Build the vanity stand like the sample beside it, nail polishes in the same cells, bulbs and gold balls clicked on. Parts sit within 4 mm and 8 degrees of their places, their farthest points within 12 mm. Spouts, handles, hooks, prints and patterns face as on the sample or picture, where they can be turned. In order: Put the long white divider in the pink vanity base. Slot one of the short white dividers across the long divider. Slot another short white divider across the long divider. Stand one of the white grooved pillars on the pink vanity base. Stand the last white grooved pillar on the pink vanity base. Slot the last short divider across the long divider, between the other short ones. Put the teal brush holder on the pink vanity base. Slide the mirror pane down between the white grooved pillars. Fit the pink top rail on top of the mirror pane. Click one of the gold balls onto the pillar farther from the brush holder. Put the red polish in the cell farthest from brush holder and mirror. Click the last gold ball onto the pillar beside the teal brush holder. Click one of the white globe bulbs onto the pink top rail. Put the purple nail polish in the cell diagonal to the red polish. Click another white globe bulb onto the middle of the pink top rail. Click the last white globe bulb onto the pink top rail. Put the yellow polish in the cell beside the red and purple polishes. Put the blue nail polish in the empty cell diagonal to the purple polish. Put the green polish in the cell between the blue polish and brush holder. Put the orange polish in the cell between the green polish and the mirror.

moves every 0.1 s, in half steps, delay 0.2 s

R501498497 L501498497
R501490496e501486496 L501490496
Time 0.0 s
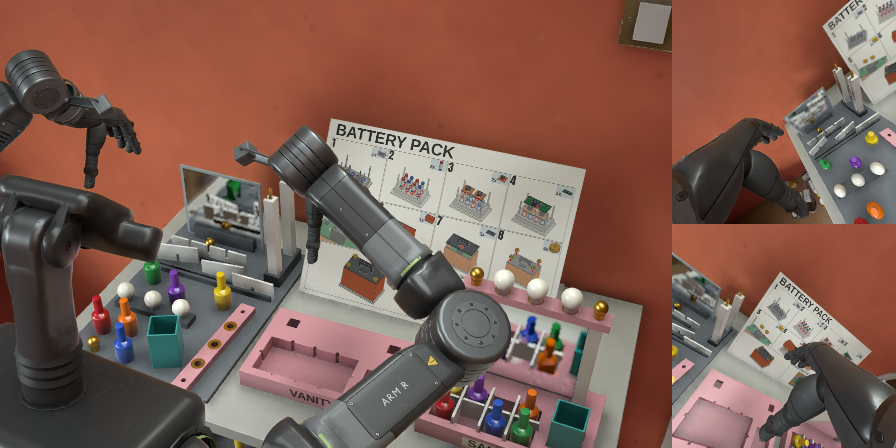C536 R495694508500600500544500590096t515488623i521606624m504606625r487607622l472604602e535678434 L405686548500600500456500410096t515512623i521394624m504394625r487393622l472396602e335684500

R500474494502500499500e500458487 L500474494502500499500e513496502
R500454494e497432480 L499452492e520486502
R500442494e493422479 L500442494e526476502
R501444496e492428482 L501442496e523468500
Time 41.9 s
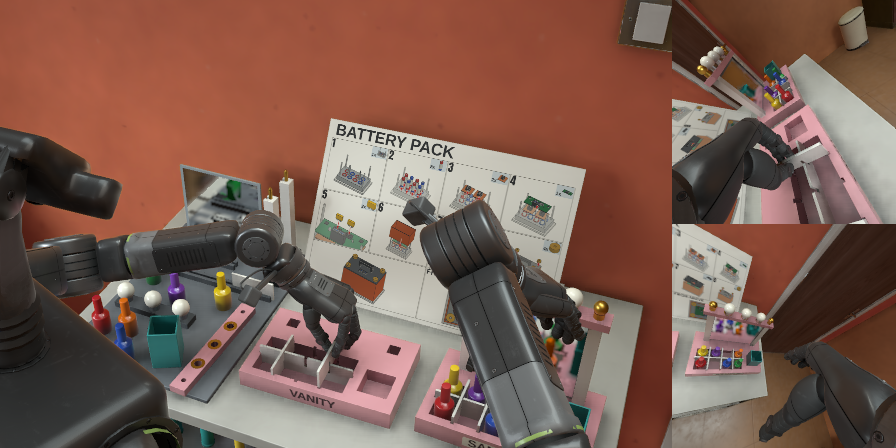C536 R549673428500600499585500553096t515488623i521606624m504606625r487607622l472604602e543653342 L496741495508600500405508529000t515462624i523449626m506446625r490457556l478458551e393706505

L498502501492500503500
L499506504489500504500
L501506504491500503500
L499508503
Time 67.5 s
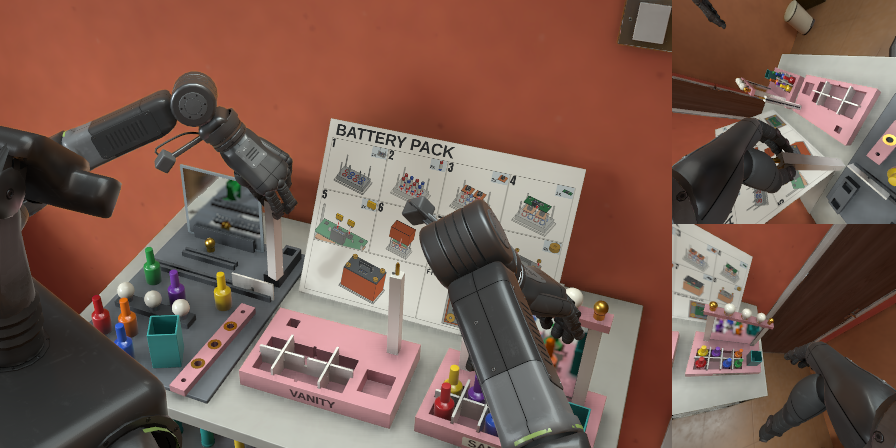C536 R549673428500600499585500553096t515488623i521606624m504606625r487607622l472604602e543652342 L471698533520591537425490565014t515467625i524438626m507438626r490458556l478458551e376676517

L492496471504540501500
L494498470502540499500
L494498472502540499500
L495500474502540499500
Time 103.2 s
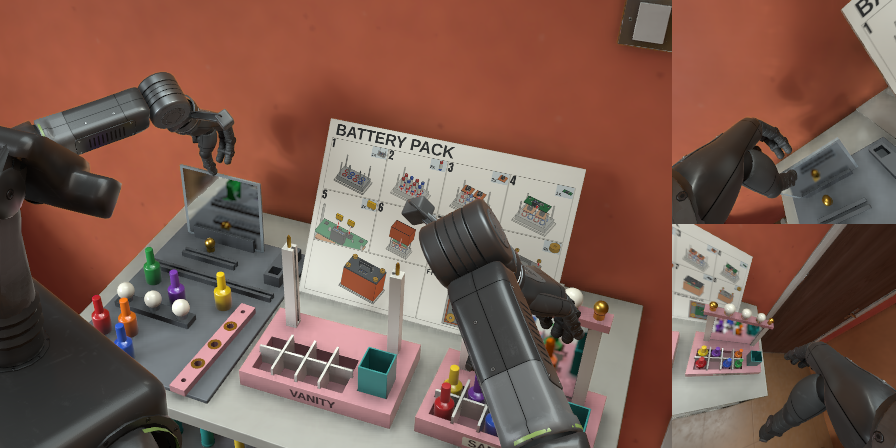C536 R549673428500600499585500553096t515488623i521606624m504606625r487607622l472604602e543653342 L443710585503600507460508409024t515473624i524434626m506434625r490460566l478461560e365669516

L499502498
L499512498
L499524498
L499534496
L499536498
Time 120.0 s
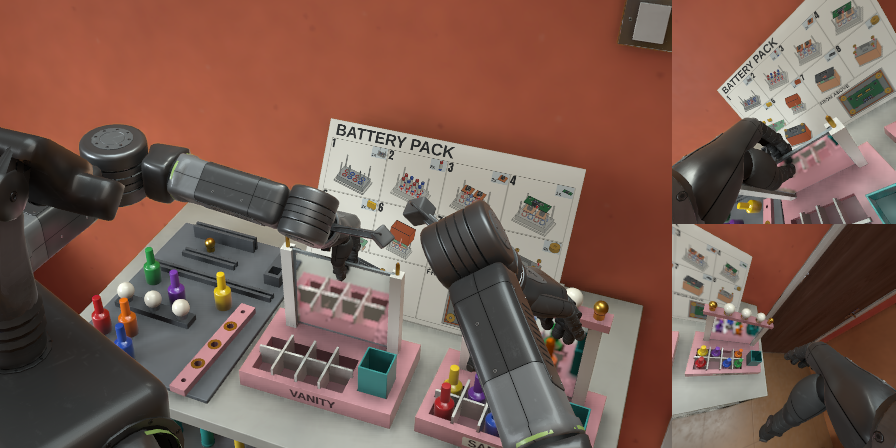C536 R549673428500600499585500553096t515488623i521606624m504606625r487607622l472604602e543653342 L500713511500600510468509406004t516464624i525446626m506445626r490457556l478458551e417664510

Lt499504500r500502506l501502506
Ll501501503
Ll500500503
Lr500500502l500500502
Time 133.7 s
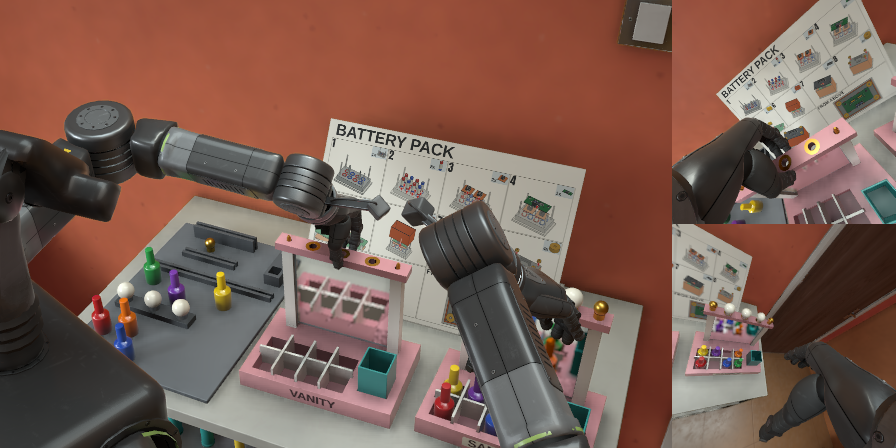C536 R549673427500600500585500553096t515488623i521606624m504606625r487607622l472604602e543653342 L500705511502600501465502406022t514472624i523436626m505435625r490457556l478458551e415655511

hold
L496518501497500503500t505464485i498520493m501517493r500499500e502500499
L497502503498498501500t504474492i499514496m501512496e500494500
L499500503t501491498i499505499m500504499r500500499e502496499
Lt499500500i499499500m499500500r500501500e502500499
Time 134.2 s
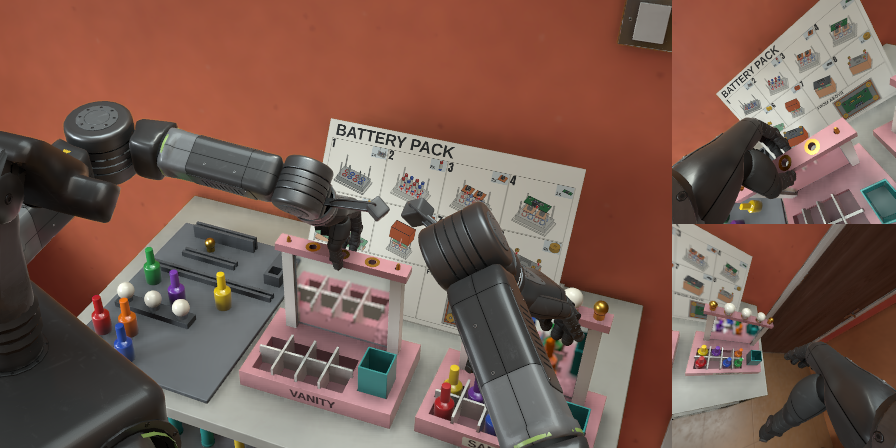C536 R549673427500600500585500553096t515488623i521606624m504606625r487607622l472604602e543653343 L500705510502600501465502406022t514473624i524436626m505435624r490457556l478458551e415654511

Lt499500500i499498500m499499500
Lt500500499i500498500m499498500
Lt500501500i500497500m499498500
Lt500504500i500494500m499494500r500500501l500501501
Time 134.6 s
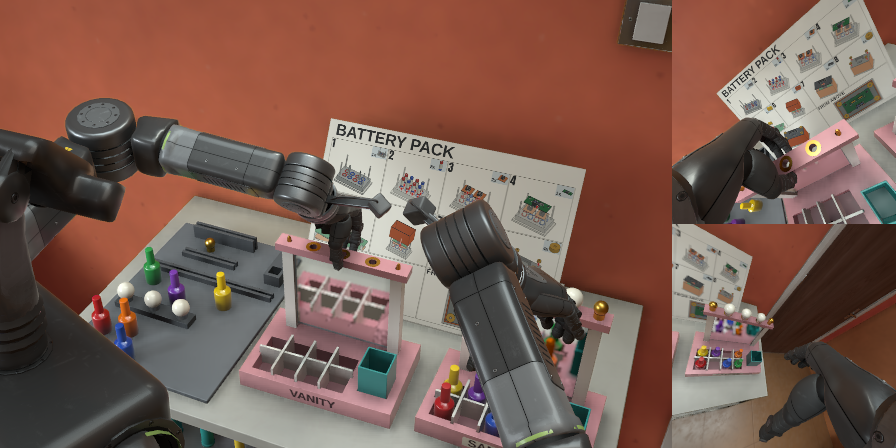C536 R549673428500600499585500553096t515488623i521606624m504606625r487607622l472604602e543653343 L501705511502600501466501406026t514476625i523435626m505435625r490458556l478458551e415654511

Lt501509500i500491500m501489500r500501502l500500503
Lt501506500m501492501r500502506l500501504
Lt501503500m502497501r500501504l501503504
Lm501500500l501502504
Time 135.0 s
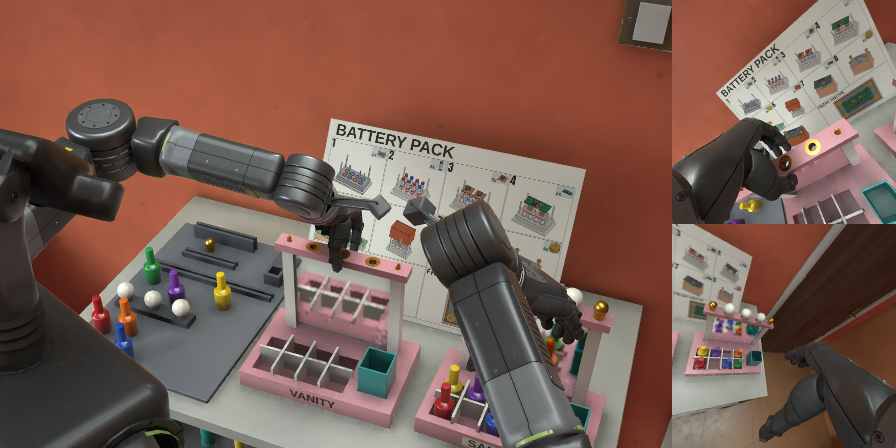C536 R549673428500600499585500553096t515488623i521606624m504606625r487607622l472604602e543653343 L501706511502600501466501406037t514480624i523428626m504428625r490458557l478459552e415654511

Lt501499500r500500502l501501503
hold
L496492499r500500502l501500502
L496486499r500500502
L498478501r500500502
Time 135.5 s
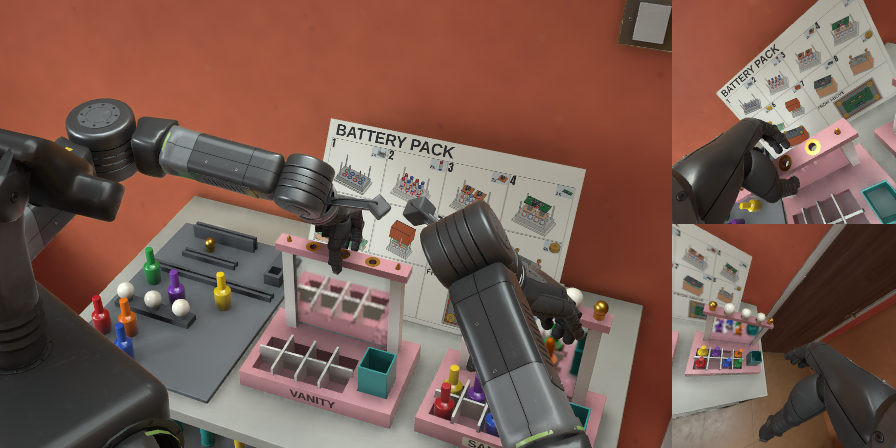C536 R549673428500600500585500553096t515488623i521606624m504606625r487607622l472604602e543653342 L501706511502600501466501406043t515482624i523424626m506424625r490460563l478461558e415654511

L498476501r500500502
L497474499
L496474499t500497500i500504499m500503500
L492478501t500495500i500507499m500505500
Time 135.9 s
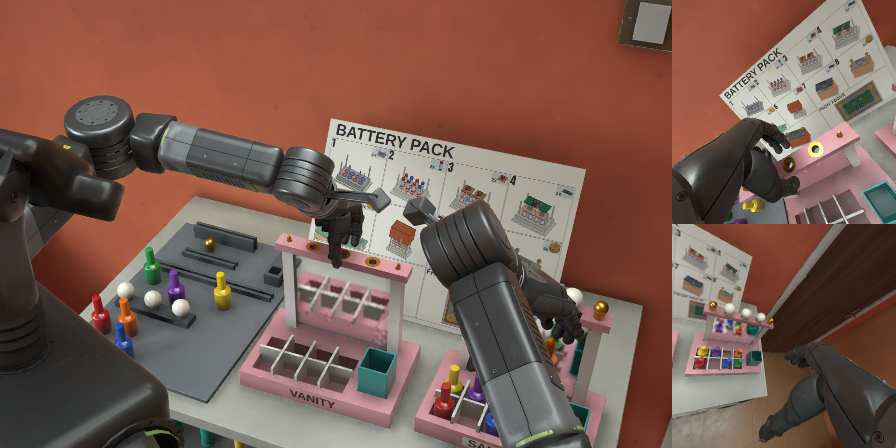C536 R549673428500600499585500553096t515488623i521606624m504606625r487607622l472604602e543653342 L501703511502600501465502406043t515482624i523424626m506424625r490460565l479461559e415652511

L485488505t500495500i500506500
L477494508t500495500i500504500m500505500
L469496509t500496500i500504500m500505500
L462496512t500496500i500505500m500505500
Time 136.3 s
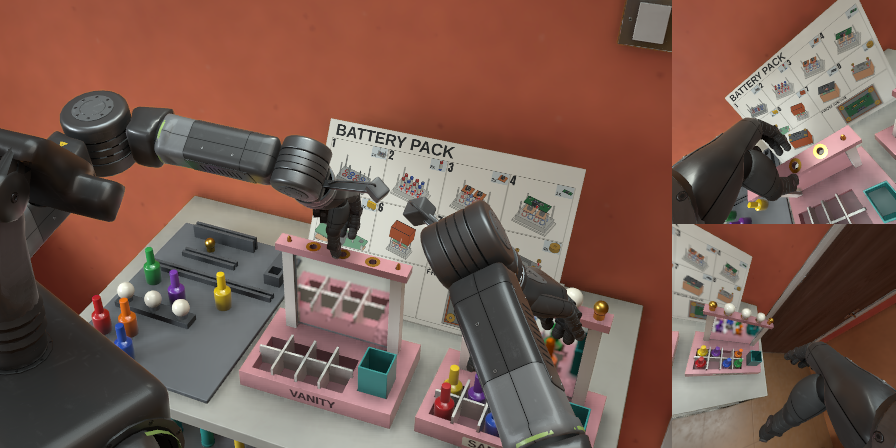C536 R549673428500600500585500553096t515488623i521606624m504606625r487607622l472604602e543653342 L499699511502600501466502406034t515478624i523430625m506428625r490459566l479461559e413651511

L456496514t500496500m500505500e462492512
L452496515t500495500i500505500m500505500
L454496513t500495500i500505500m500505500
L460500512t500495500i500505500m500505500
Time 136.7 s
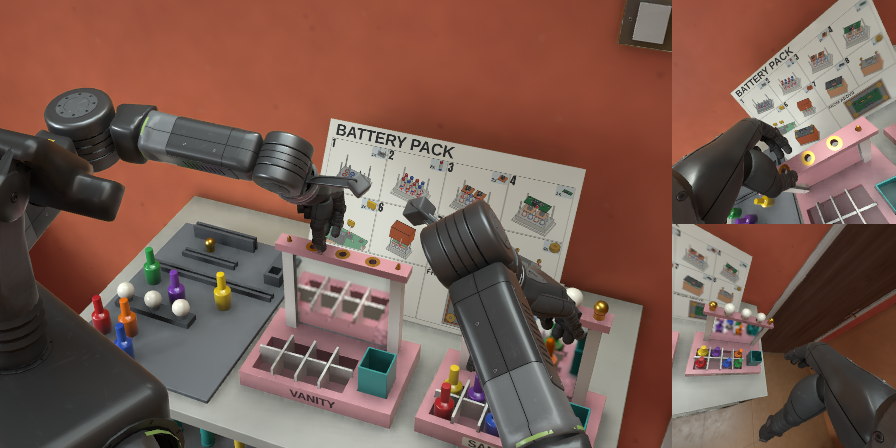C536 R549673428500600499585500553096t515488623i521606624m504606625r487607622l472604602e543653342 L493698513502600501466502406023t515474625i523435625m506434625r490459566l479461559e407650514

L467500510t500495500i500505500m500505500
L477504506t499495500i500505500m500505500
L486508503t499495500i500505500m500505500
L494514500t500495500i500505500m500505500
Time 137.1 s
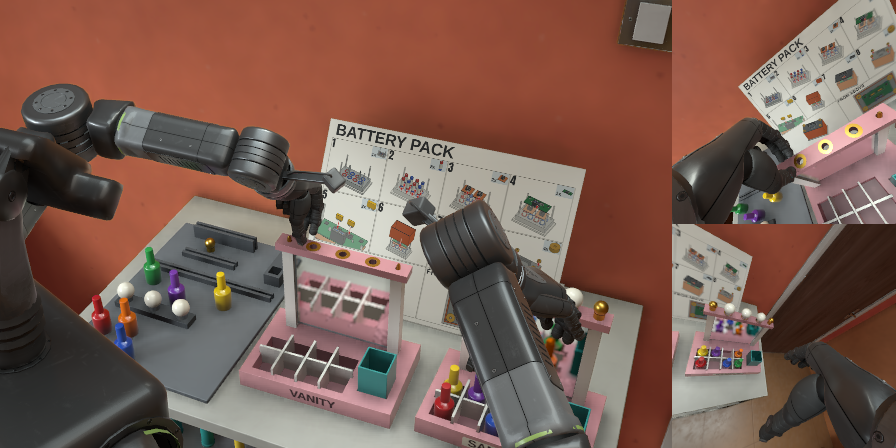C536 R549673428500600499585500553096t515488623i521606624m504606625r487607622l472604602e543653342 L485698516502600501466502406011t516468625i523441626m506441625r490459566l479461559e399650516

L496518499t500495500i500505500m500505500
L497520499t500495500m500504500
L497520497t500498499m500501499
L494526496t501492497i499504498m500503498r500500499
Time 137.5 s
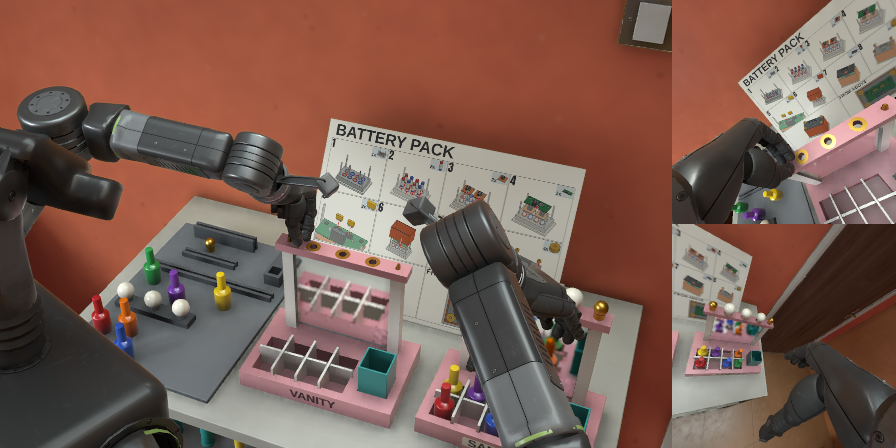C536 R549673428500600499585500553096t515488623i521606624m504606625r487607622l472604602e543653342 L483701516502600501465502406000t515462625i524447626m506447626r490459566l479461559e397652516

L494536496t502487495i498507497m500506497r500500497l500500498
L493540498t502482493i498509496m499509496
L493544498t502484494r500500497l501500497
L494542500r500500497
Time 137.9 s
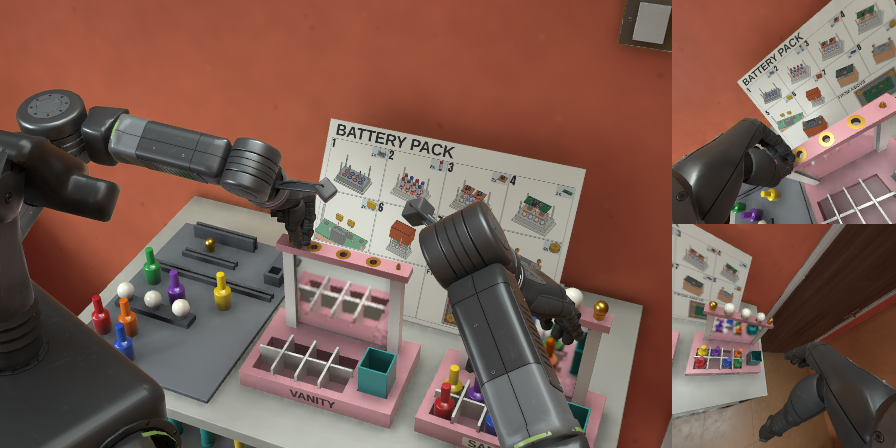C536 R549673427500600500585500553096t515488623i521606624m504606625r487607622l472604602e543653342 L483702515504600502465503406000t515458623i523450625m506450624r490459565l479461559e397653517

Lm500506497l501499498
Lr500500497l500500498
hold
Lr500499497l500500498
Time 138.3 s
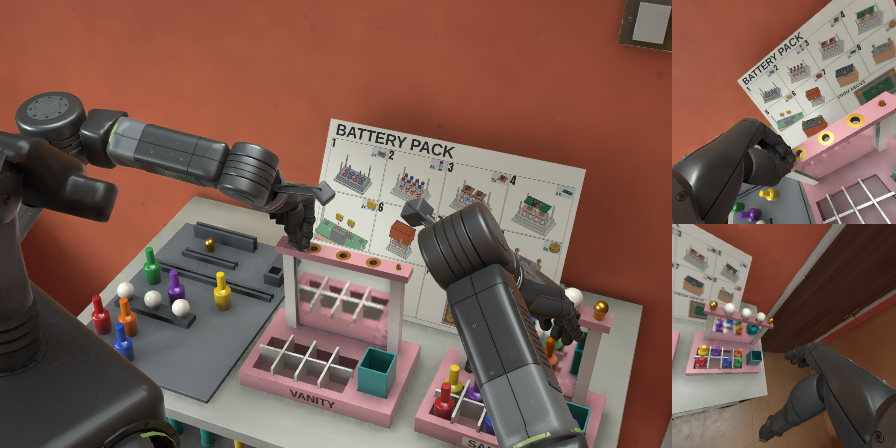C536 R549673427500600500585500553096t515488623i521606624m504606625r487607622l472604602e543653342 L483703515505600502466504406000t515456623i524451625m505451624r490460560l479460555e397654517

L497534503
L498524505
L498514507r499499498l500499498
L499502509e506492498
L498484507e501482497
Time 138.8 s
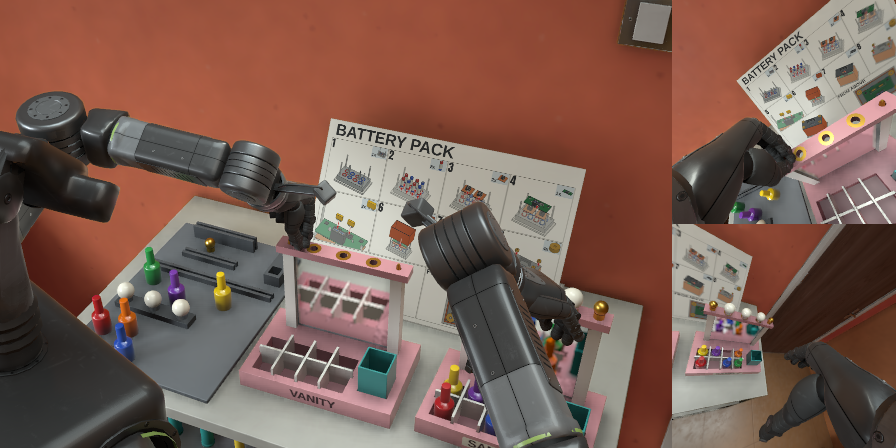C536 R549673427500600500585500553096t515488623i521606624m504606625r487607622l472604602e543653342 L483702515504600501466503406000t515457623i524451625m505451624r490459558l479460553e397654517

L498464505r500498499l500499499
L493452509500492500500t501488496i498505498m500504498r500499500l500499500
L482458519500476500500t501500499i499496500m501495500r500501504l501501502
L470474534500464500500t500513501i500483502m501485501r500502509l501502505
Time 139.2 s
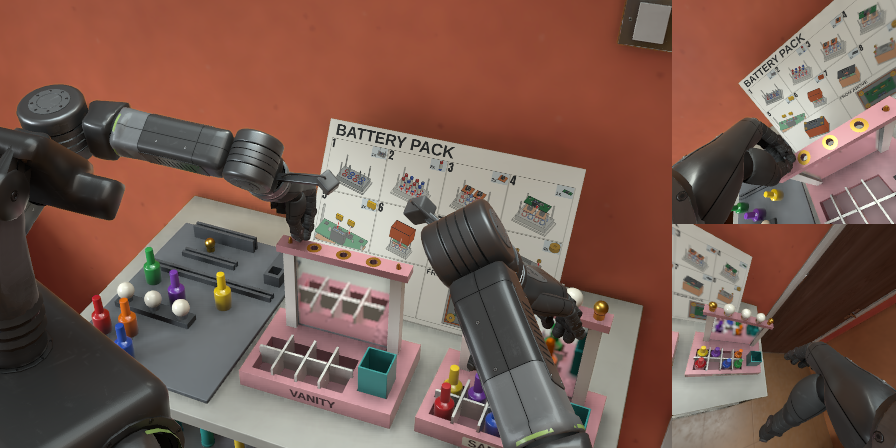C536 R550673428500600499585500553096t515488623i521606624m504606625r487607622l472604602e543653342 L483698517502600501466501406000t515456623i524451625m505451624r490457556l478459551e397651516

L460496548501460502500t500518501i500485500m501484500r500501506l501502507
L450518563501460502500i500487500m500487501r500500503
L441536572500460500500r500500502l500500503e469514507
L436550576500460500500r500500502l500500502
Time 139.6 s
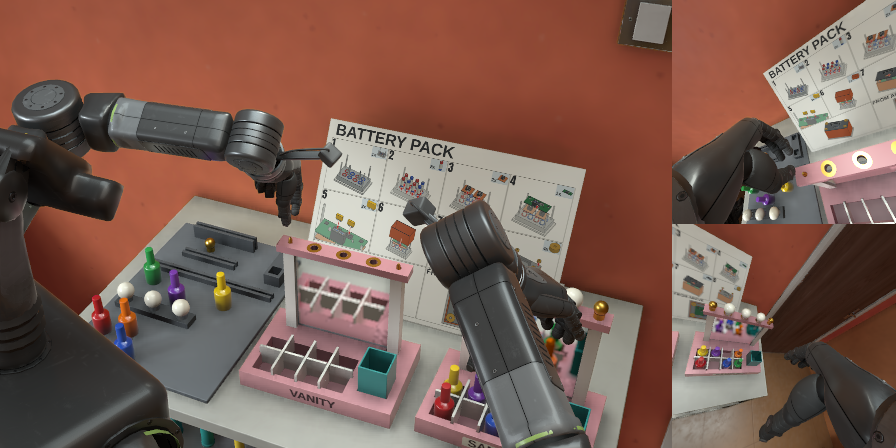C536 R549673428500600500585500553096t515488623i521606624m504606625r487607622l472604602e543653342 L478694523502600501486501401013t515466624i524438626m506439625r490459563l479461556e396649516

L433558580500462500500
L435566579500464500500r500501501
L439568578500466500500r500501501
L439570578501468502500e478532504
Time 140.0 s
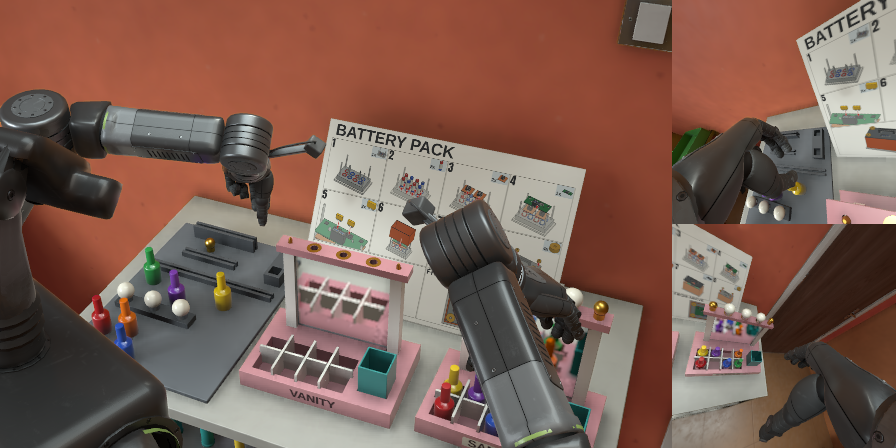C536 R549673428500600500585500553096t515488623i521606624m504606625r487607622l472604602e543652342 L466704538501600501513501401027t515474624i524432625m506433625r490459565l479461560e390653518

L438570576501468502500e482530502
L438568576500466500500e490528502
L440566575500464500500
L440562575500462500500
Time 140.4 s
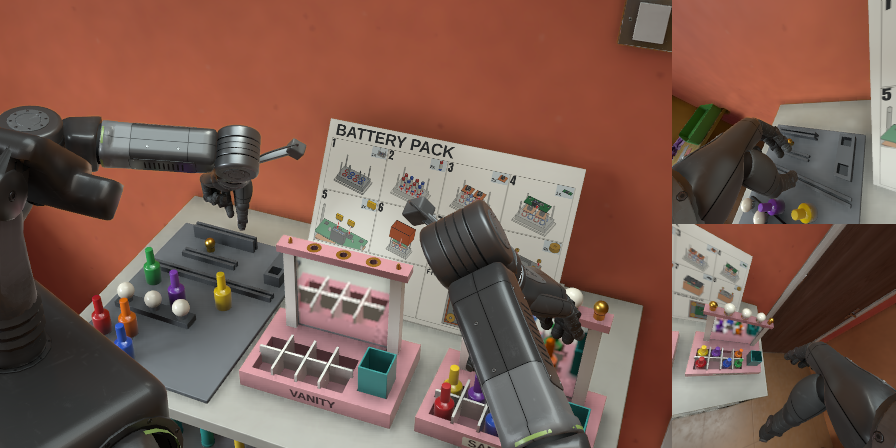C536 R549673428500600499585500553096t515488623i521606624m504606625r487607622l472604602e543653342 L454718554500600501536501407027t515474624i524432625m506433625r490460566l479461560e385660519

L443560572500460500500
L450552563500460500500
L459544551500460500500
L469540537502466499500
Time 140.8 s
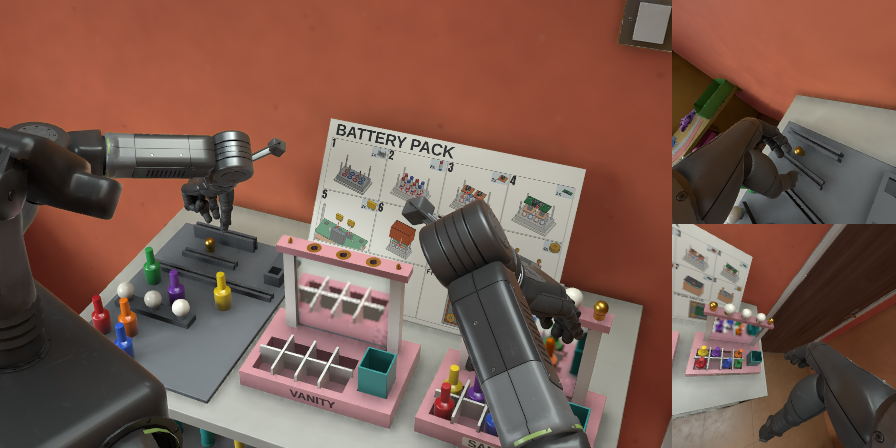C536 R549673428500600499585500553096t515488623i521606624m504606625r487607622l472604602e543653342 L441733571500600500562500422027t515474624i524432625m506433625r490460566l479461560e386667518

L482542519502476499500
L490534508500486500500
L496516501
hold
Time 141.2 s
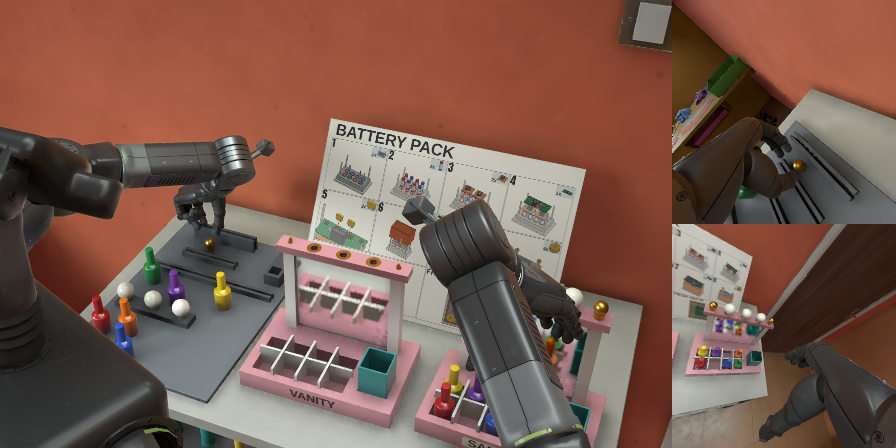C536 R549673428500600499585500553096t515488623i521606624m504606625r487607622l472604602e543653342 L436742578500600500577500436027t515474624i524432625m506433625r490460566l479461560e392673517

hold
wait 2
L500510500
L500524500e512506498
L499532498
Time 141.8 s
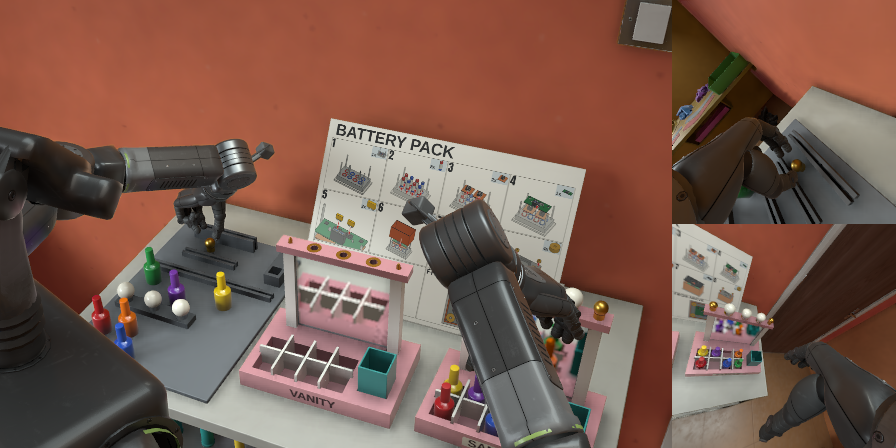C536 R549673428500600499585500553096t515488623i521606624m504606625r487607622l472604602e543653342 L435743578500600500578500437027t515474624i524432625m506433625r490460566l479461560e393674517

L499528498503500501500
L499516498
L499506498
hold
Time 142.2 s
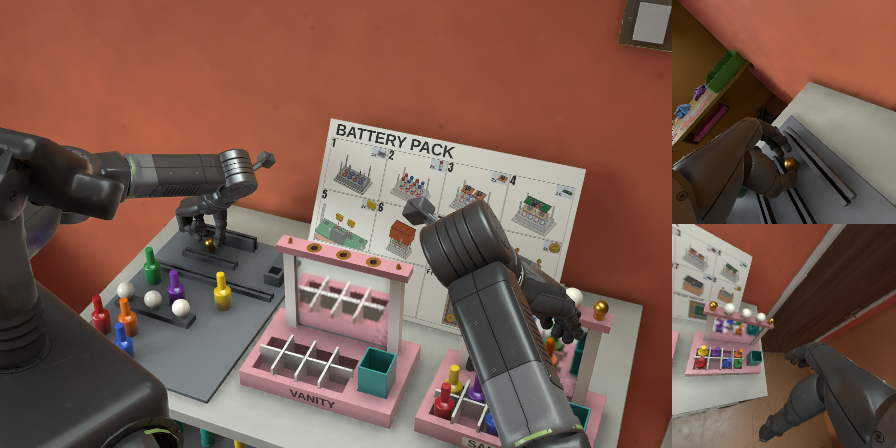C536 R549673428500600499585500553096t515488623i521606624m504606625r487607622l472604602e543653342 L436749578500600500578500437027t515474624i524432625m506433625r490460566l479461560e395676516

Lt500497500i500503500m500503500
Lt500495500i500505500m500505500
Lt500495500i500505500m500505500
Lt500496500i500505500m500505500
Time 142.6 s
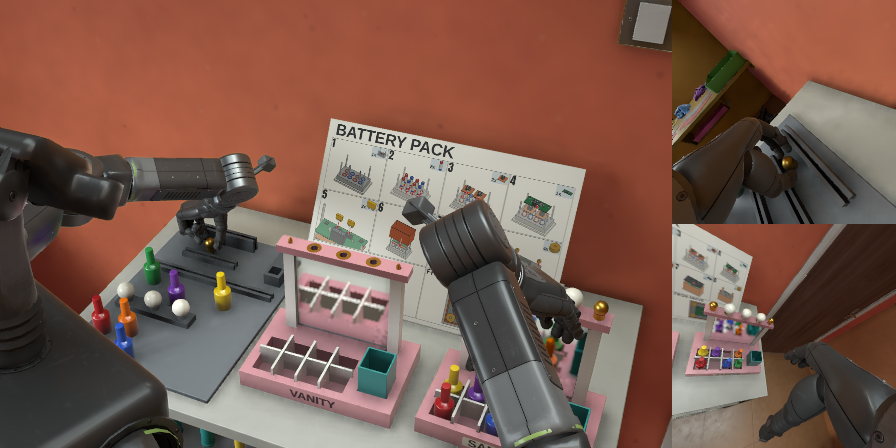C536 R549673428500600499585500553096t515488623i521606624m504606625r487607622l472604602e543653342 L436750578500600500578501437026t515474624i524432625m506433625r490460566l479461560e396677516

Lt500496500i500505500m500505500
Lt500501500i500506500m500505500
Lt500496499i500502499m500501499
Lt501490497i499503498m500502498r500500498l500500498
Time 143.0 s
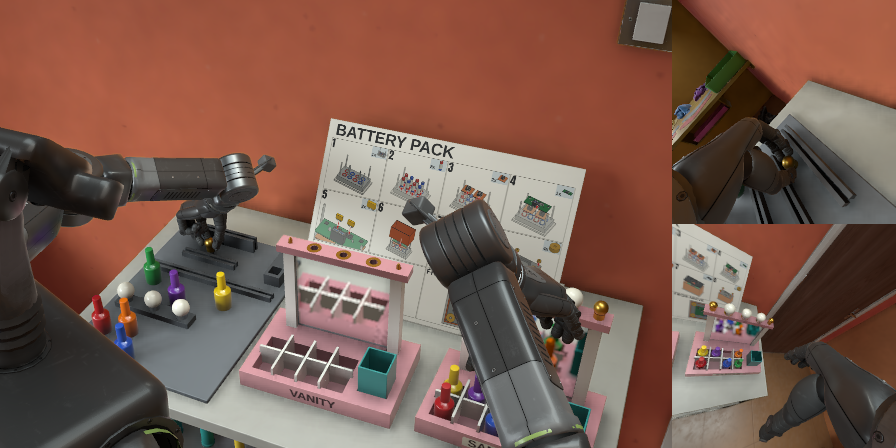C536 R549673428500600499585500553096t515488623i521606624m504606625r487607622l472604602e543653342 L436750578499600500578501437016t515470625i524438626m506439626r490460566l479461560e396677516

Lt501483495i499504498m500504497r500500497l501500497
Li499506498m500506497r500500497
L497494499i499507498r500500497l501499497
L499476498500502500500t501487496r500500497
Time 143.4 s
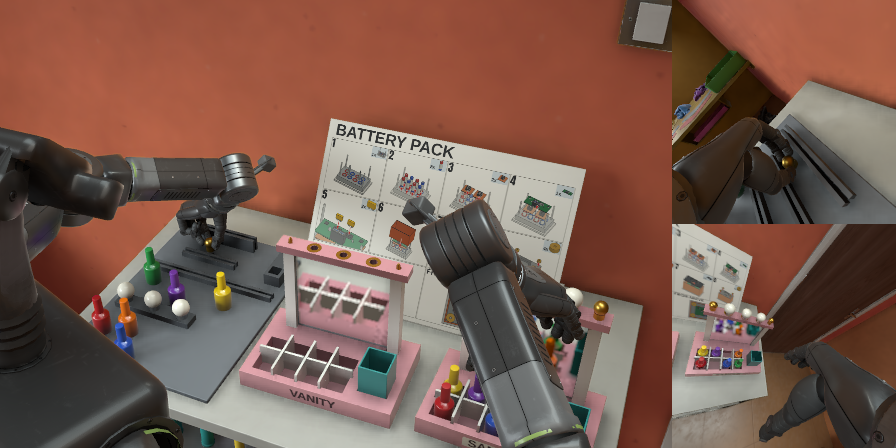C536 R549673428500600499585500553096t515488623i521606624m504606625r487607622l472604602e543653342 L436750578500600500578501437013t515468624i524439625m506439625r490460564l479461558e396677516

L502458495499506498500r500500497l500500498
L511448483499518498500r500500497l500500498
L519448470500532500500
L530448455500540500500r500499497l500499498
